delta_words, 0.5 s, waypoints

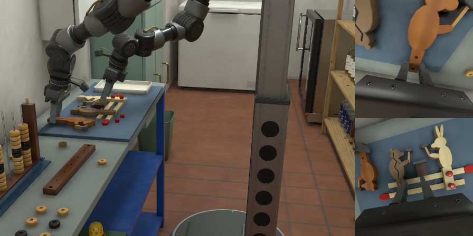R -261 526 1645, -37 93 6, 15 0 99, 33. L -421 572 1512, -20 98 2, -14 -1 -99, 25. Base. Camera 606, 0 35 94, 100 -1 0

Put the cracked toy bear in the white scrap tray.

R right 8 down 1 near 49 tipaway 0 open 15 L down 1 tipaway 0 close 25 B500500500
